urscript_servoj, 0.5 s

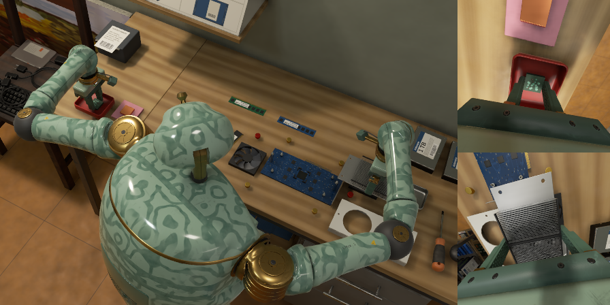R joints 97 31 -79 74 121 -117 -27, 619 -206 106, 0 0 -100, 95 31 0, 98. L joints 124 126 -113 101 110 -104 -61, 211 644 20, 0 0 -100, -95 -32 0, 35. Torso joints 219. Base. Camera -265 -467 1419, 40 39 -83, 73 -69 2
servoj([1.6873, 0.5361, -1.3837, 1.2847, 2.1175, -2.0386, -0.4689]) # right
rq_move(28) # right
servoj([2.1643, 2.1996, -1.9766, 1.7622, 1.9183, -1.8183, -1.0667]) # left
rq_move(173) # left
set_torso([0.219])
set_base([0.000, 0.000, 0.0000])

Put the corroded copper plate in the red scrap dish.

servoj([1.6902, 0.5371, -1.3840, 1.2868, 2.1206, -2.0410, -0.4662]) # right
rq_move(57) # right
servoj([2.1637, 2.1982, -1.9779, 1.7615, 1.9172, -1.8155, -1.0664]) # left
rq_move(147) # left
set_base([0.000, 0.000, 0.0002])
